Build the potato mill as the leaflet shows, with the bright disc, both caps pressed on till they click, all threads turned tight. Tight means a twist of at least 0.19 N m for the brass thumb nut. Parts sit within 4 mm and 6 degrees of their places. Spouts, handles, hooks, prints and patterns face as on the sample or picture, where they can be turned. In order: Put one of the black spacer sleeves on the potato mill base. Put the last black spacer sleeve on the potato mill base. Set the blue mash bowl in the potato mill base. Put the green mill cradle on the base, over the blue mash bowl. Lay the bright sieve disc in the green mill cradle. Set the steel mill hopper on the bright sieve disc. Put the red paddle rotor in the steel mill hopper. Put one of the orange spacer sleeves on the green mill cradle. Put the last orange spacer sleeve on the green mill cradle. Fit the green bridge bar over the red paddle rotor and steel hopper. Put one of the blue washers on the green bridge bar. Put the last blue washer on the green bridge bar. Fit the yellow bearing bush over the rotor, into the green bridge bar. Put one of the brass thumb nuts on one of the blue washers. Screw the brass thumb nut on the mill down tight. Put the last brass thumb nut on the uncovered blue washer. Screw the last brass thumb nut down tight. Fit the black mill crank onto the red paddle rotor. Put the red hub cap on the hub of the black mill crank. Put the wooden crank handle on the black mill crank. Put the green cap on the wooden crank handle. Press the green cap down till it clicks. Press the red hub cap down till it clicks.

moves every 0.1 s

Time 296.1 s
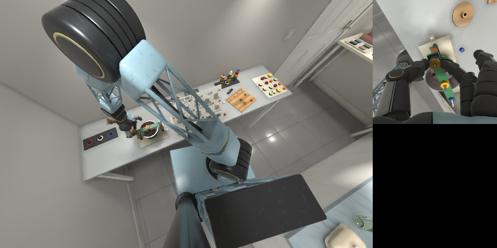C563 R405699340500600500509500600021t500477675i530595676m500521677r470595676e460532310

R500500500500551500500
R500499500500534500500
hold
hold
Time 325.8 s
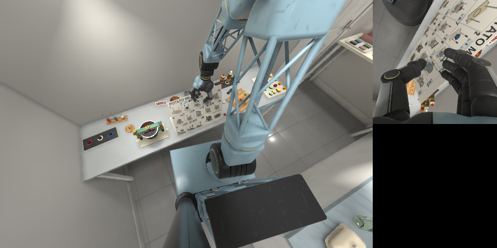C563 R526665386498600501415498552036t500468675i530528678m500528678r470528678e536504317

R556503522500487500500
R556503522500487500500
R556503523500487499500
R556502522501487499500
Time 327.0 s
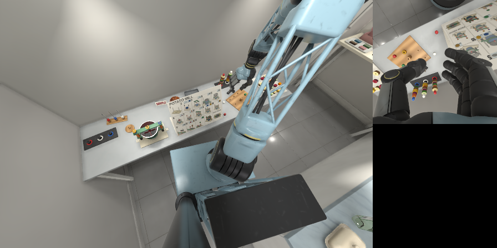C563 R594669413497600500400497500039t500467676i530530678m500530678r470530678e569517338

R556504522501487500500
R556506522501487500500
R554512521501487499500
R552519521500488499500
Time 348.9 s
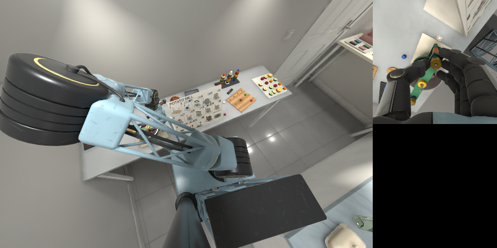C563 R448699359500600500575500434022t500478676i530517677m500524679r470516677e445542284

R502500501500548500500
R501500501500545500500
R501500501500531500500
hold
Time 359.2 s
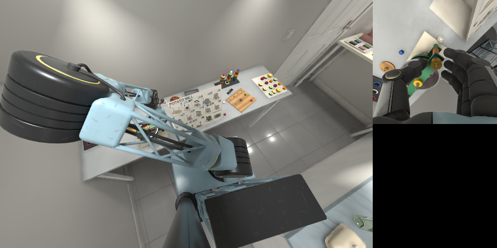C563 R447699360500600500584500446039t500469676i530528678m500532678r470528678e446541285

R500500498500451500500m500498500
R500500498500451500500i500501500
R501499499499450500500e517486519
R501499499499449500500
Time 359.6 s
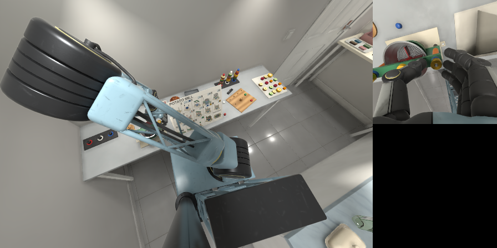C563 R447699359500600500598500521037t500469676i530529678m500530678r470529678e452536293

R501500499500448500500
R501500499500447500500
R502500499500447500500e518488521
R501499499499446500500
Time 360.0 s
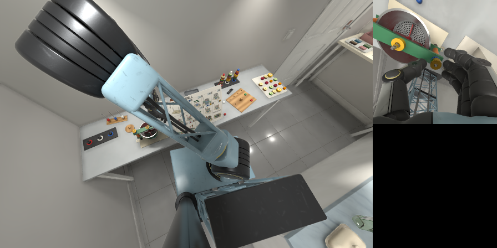C563 R447699359500600500565499576037t500469676i530529678m500530678r470529678e459530301

R502500499499444500500
R502500500499442500500
R502500500500441500500
R501499500500441500500e519493522
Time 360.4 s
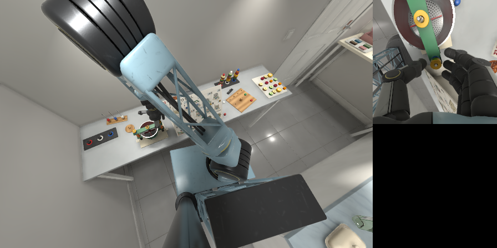C563 R448699358500600500492500600037t500469676i530529678m500530678r470529678e467527310

R501499500499441500500
R502500501499441500500
R502500502499441500500e519497522
R501500501499441501500
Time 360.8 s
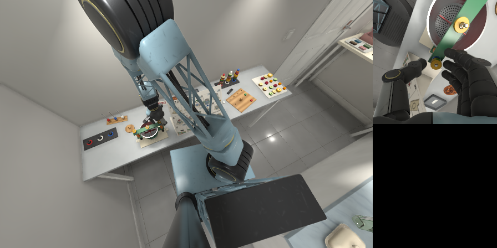C563 R449700359501600500415500553037t500469676i530529678m500530678r470529678e475525319

R500499501499441501500
R501500502500441500500
R500500502500441500500e515500517
R499500500500442500500
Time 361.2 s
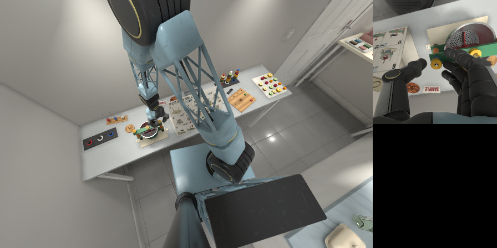C563 R449699359500600500404500473037t500469676i530529678m500530678r470529678e482524327

R499500501499442500500
R500500501499441500500
R500500501500441500500
R499500500500441501500
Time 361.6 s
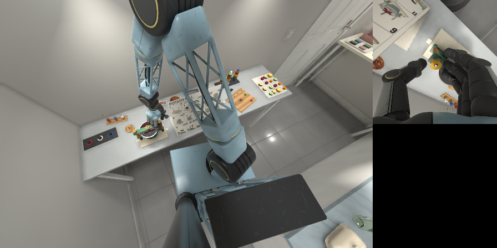C563 R448699360500600500455500411037t500469676i530529678m500530678r470529678e489525335

R499500500500445501500e516503519
R499500501499464500500
R499500500500485500500
R499500499500498500500
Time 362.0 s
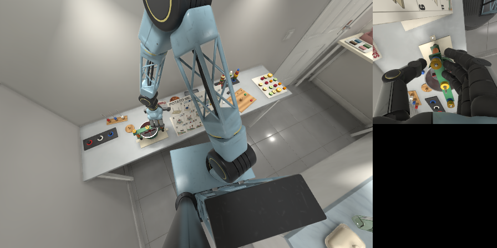C563 R448699360500600500506500400037t500469676i530529678m500530678r470529678e493526341

hold
hold
R501500500500502500500t500504500i500497500m500496500r500496500
Rt500507500i500494500m500493500r500493500
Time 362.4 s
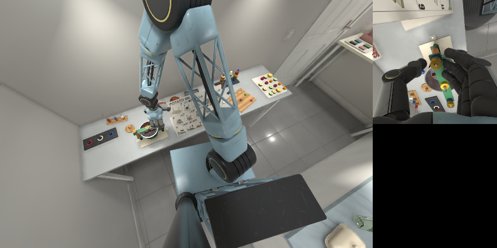C563 R448699360500600500505500400036t500469676i530529678m500529678r470529678e494526340

R500500500500503500500t500511500i500490500m500490500r500490500
R500500501500503500500t500501500i500500501m500499500r500499500
R500500501500504500500t500508497i500497499m500496498r500497499
R501500500500507500500t500516493i500493497m500490496r500493497
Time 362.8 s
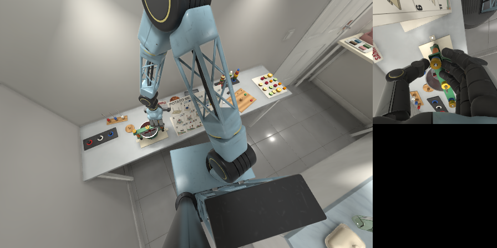C563 R448699360500600500501500400025t500476676i530524678m500525678r470523678e493526340

R501500500500524500500t500527487i500486495m500483494r500486495
R501500500500541500500t500526487i500487495m500483494r500487495
R501499498500552500500t500526488i500490497m500480494r500489497
R501499497500554500500m500477493
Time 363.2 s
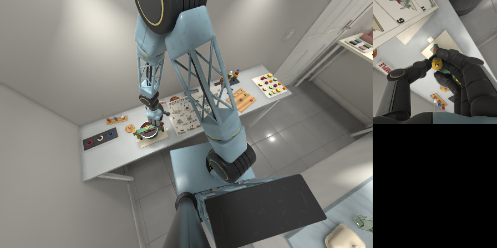C563 R448700360500600500455500411020t500482673i530510673m500526678r470509673e490525336

R501499497500555500500e481497477
R500499497501551499500t500524489i500497500m500475492r500498500
R499499497501534499500i500498500
Rt500522490i500499500
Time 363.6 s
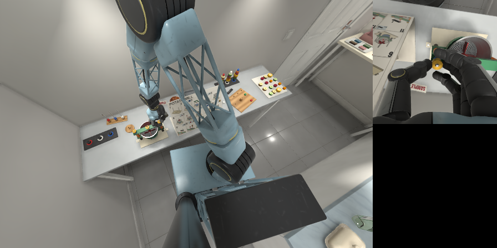C563 R449700360500600500410500457020t500483674i530506673m500526679r470505673e484524329

Rt500521491i500501501m500477493r500501501
R498499498500500500500t500519492i500502501r500502501
Rt500517493i500503501m500478493r500503501
Rt500516493i500504501m500480494r500503501
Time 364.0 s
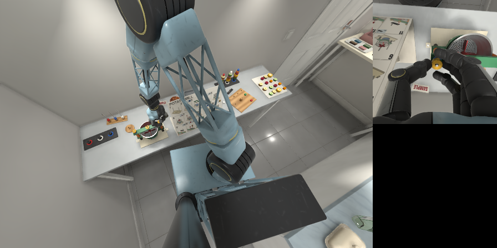C563 R449700360500600500409500459020t500482675i530507674m500526679r470507674e484524329

R498500498500510500500t500513494i500504501m500481494r500504501
R499500498500529499500t500513495m500482495
R499500498500544499500t500513495i500502501
R499500498500549499500t500515494m500482494
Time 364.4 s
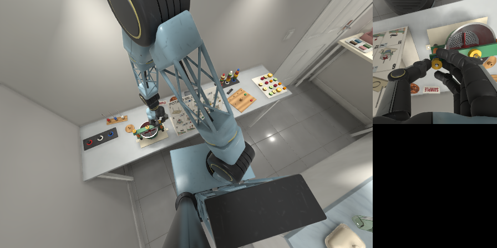C563 R449700359500600500402500482021t500481675i530511674m500525679r470510674e480524326

R499500498501540500500
R499500499501522500500t500517493i500499500m500481494r500499500
hold
R499500500
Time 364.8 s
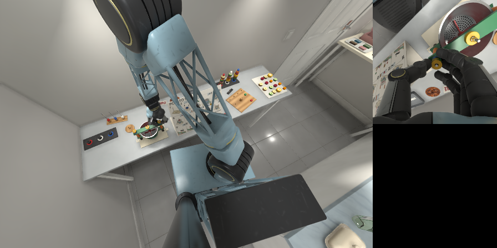C563 R449699359500600500404500527020t500481675i530511675m500525679r470510675e478524322

Rt500516494
R499500500500503500500t500515494
R499500499500519500500
R499500499500537500500t500514495i500501501m500482495r500501501
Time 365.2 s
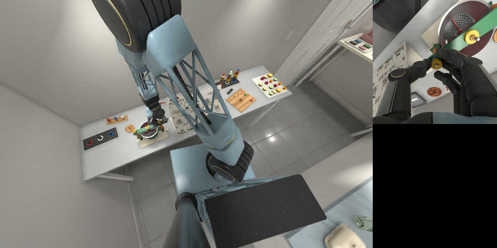C563 R449699359500600500407500536021t500481675i530510675m500525679r470509675e477524321

R498500499500548500500t500513495
R498500499500547500500
R498500500500531500500t500512495i500501500r500501500
R499500500500513500500t500511496m500483495
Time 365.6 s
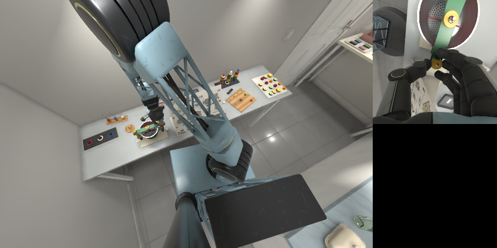C563 R448699358500600500439500579021t500481675i530511676m500525679r470510675e472525316

R499500501500503500500i500501500r500501500
Rt500510496i500501500m500484495
Rt500511496
R499500500500511500500
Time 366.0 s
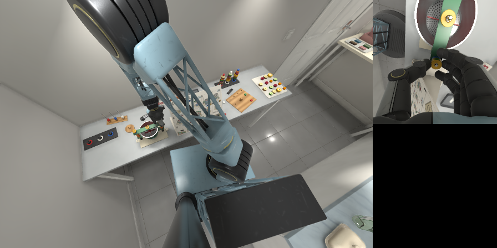C563 R448699358500600500444500583021t500480676i530512676m500525679r470511675e472525316

R499500500500529500500
R499500500500534500500e486505484
R499501500500521499500
hold
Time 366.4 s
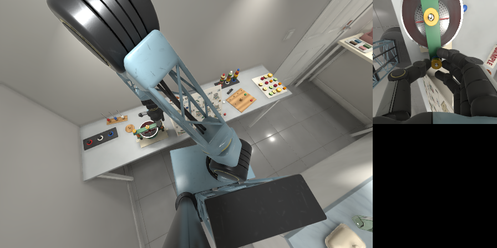C563 R448699358500600500474500597022t500480676i530513676m500525679r470511675e468526311

hold
hold
R499500500500520500500
R499500501500536500500
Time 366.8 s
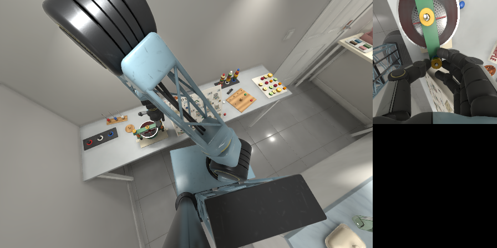C563 R448699358500600500490500600021t500480676i530513676m500525679r470511675e467527310

R498500500500531500500
R498500501500514500500t500513495i500499500m500483494
hold
hold
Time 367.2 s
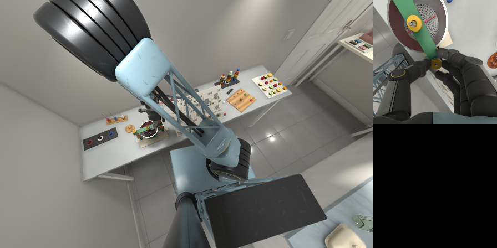C563 R448699358500600500510500600021t500480676i530512676m500525679r470511675e464528307

hold
Rt500508498i500506502m500487497r500506503
Rt500492504i500524507m500506503r500527508
Rt500461509i500575503m500530505r500566506
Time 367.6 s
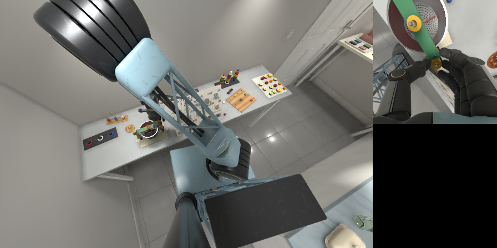C563 R448699358500600500510500600026t500477678i530525680m500526681r470526681e464528307

R500501500t500443505i500599485m500557501r500589491
Rt500440498m500549499r500584476
Ri500547476m500535495r500546481
Rt500474492i500521485m500520494
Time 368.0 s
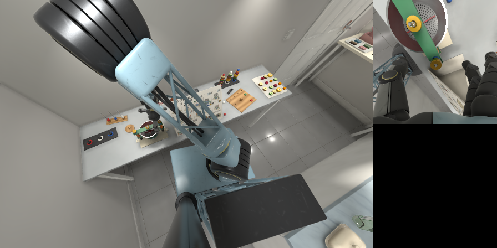C563 R448699358500600500510500600140t500418680i530617663m500581681r470614665e464528307

Rt500486495m500512496r500512491
Rt500494498m500507498r500511492
R501500500500497500500t500499498m500498499
R501500502500492500500t500505499m500492500
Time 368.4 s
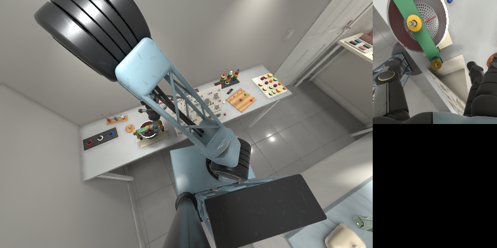C563 R448699358500600500507500600152t500411677i530625657m500588678r470624658e464528307

R501500502500488500500t500508499m500489500
R501499502500486500500t500509499m500489500
R500499500500486500500t500510500m500490500
R500500500500486500500t500508500m500489500
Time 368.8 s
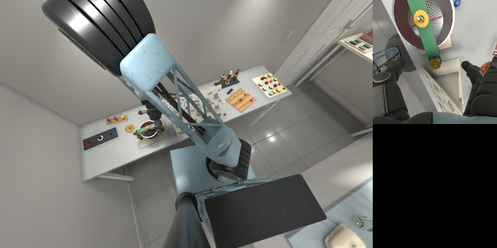C563 R448699359500600500490500600132t500420676i530625657m500575678r470624658e466527310

R500500500500486500500t500507500m500489500
R500500500500486500500t500507500m500489500
R501499500500486500500t500507500m500489500
R501500500500486500500t500507500m500489500
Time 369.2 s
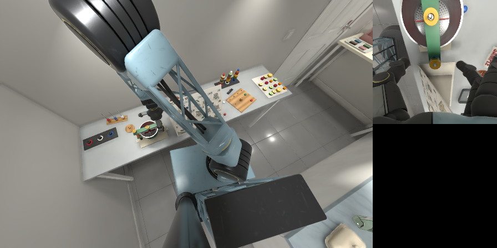C563 R448699359500600500468500595108t500429676i530625657m500561678r470624658e468527312

R500500500500486500500t500508500m500489500
R500500500500487500500t500508500m500488500
R501500500499487500500t500509500m500488500
R501500500499486500500t500509500m500488500
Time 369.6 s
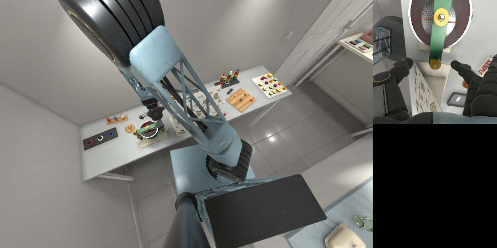C563 R448699359500600500453500588089t500436676i530625657m500549678r470624658e470526314

R501500500500486500500t500510500m500488500
R500500500500486501500t500510500m500488500
R500500500500486500500t500509500m500488500
R501500501500487500500t500509500m500488500
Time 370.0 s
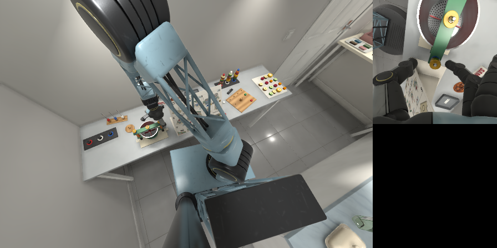C563 R448699359500600500435500576062t500448677i530625657m500533678r470624658e472525317

R500500500500487500500t500510500m500494500
R500499499500486500500t500511500m500494500
R500499500500486500500t500512499e503499502
R501500500500486500500t500512499
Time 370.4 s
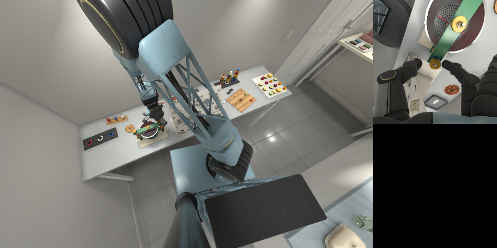C563 R448699359500600500421500562043t500459676i530625657m500526678r470624658e474525318

R501500500500486500500t500513500
R501500500500486500500t500503499m500495498
R500500500500487500500t500511497i500497503m500481493r500498502
R500500500500487500500t500502500i500499500m500501500r500501499
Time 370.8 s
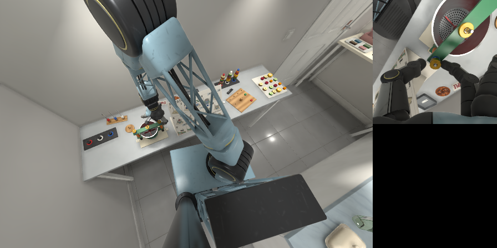C563 R448699359500600501411500546029t500469675i530624658m500522677r470623659e475525320

R500499500499486500500t500504501i500500499
R501499499499486500500t500501501i500501499m500497500
R501499500500489500500t500509497i500496503m500482494r500498501
Rt500501500i500501499m500501500r500502498
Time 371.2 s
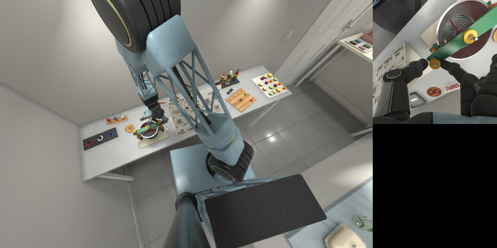C563 R448699359500600500404500529024t500474675i530622659m500521677r470621661e477525322

Ri500501499m500504500r500503497
Rm500506501r500505496
R501500500m500504501r500505496
Rt500501500m500499500r500503497
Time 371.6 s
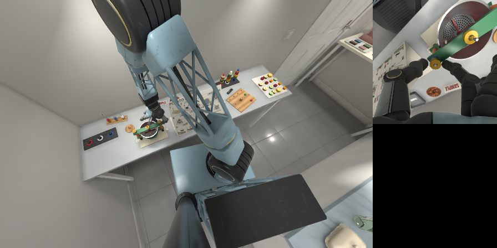C563 R448699359500600500404500529031t500472676i530624657m500527678r470623658e477525322

R500500500500501500500t500504500m500495500
R500500500500502500500
R500500500500502500500t500504500m500495500
R500500500500503500500t500504500m500500499
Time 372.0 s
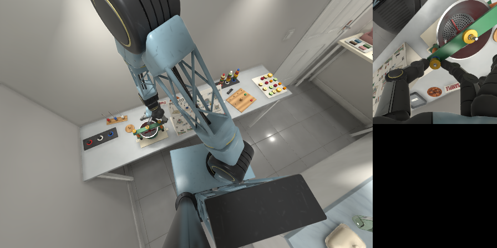C563 R448699359500600500405500531025t500475676i530624657m500523679r470621660e477525322

R501500500500504500500t500505499i500500501m500491497r500503497
R501500500500506500500t500516494i500496504m500473489r500500499
R500500500500512500500t500526488i500493506m500457478r500497503
R500500500500520500500t500529486i500493506m500454474r500494505
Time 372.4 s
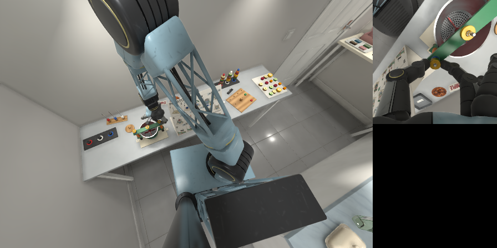C563 R448699359500600500410500543020t500478675i530620661m500521677r470617663e476525321

R500499499500528500500t500530485i500492506m500454474r500494505
R500499499500530500500i500492506r500493505e490501487
R500499499500521500500i500492506r500494504
R500499499500510500500i500492505r500496503
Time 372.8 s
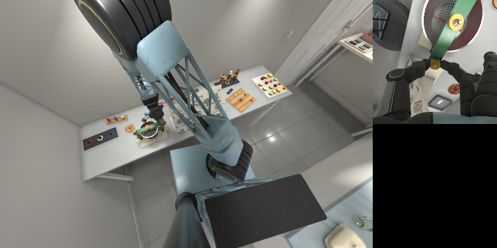C563 R448699359500600500428500570019t500478675i530611668m500521677r470610669e473525318

Ri500492505r500495503
Ri500492505
Ri500492505r500498501
R500499500500510500500i500493504r500497502
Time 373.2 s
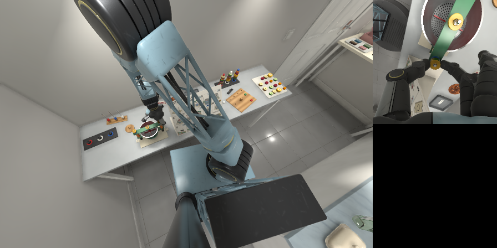C563 R448699359500600500429500570019t500478675i530602673m500521677r470606671e473525317

R500499500500527500500i500496502r500496502
R500499500500532500500
R500499499500520500500i500498501r500498501
Rr500498501
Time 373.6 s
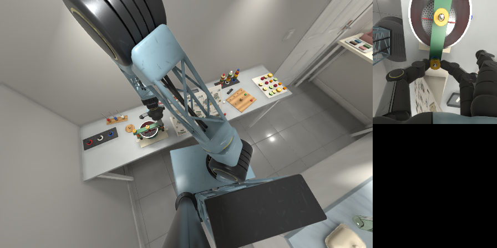C563 R448699359499600500453500588019t500478675i530599675m500521677r470602673e471526315

hold
R500499500500502499500
hold
Ri500499500r500498501
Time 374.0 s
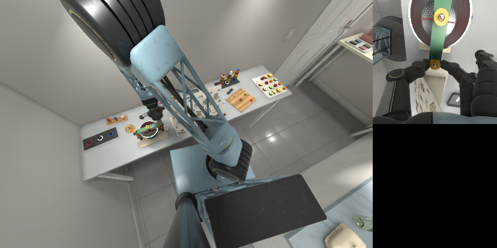C563 R448699359500600500453500588020t500478675i530597676m500521677r470599675e470526314

Rt500523490m500465483
Rt500508497i500501500m500487496r500499500
Rt500499500i500501500m500500501r500501499
Rm500501500
Rt500499500
Rm500500499r500501500
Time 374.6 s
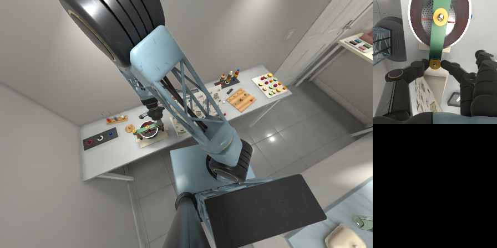C563 R448699359500600500454500589024t500476675i530598676m500523678r470600674e470526314

Rt500498499m500502499
Rt500495500i500509495m500504500r500508496
Rt500494500i500514491m500505500r500515490
Ri500515491m500503500
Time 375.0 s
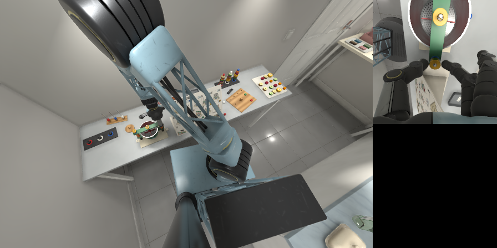C563 R448699359500600500455500589031t500472675i530604672m500526678r470607671e470526314

Rt500498500i500514490r500512491
Ri500514489r500511491
Rr500509493
Ri500507494
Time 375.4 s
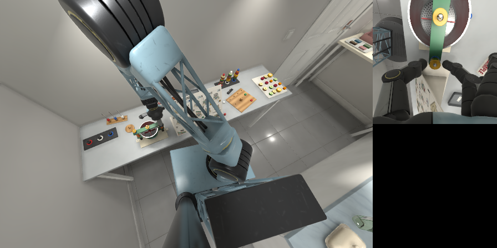C563 R448699359500600500455500589035t500470675i530621660m500528678r470622659e470526314

hold
Ri500502498
R501494500t500502500m500497500
R501485500t500504500m500496500
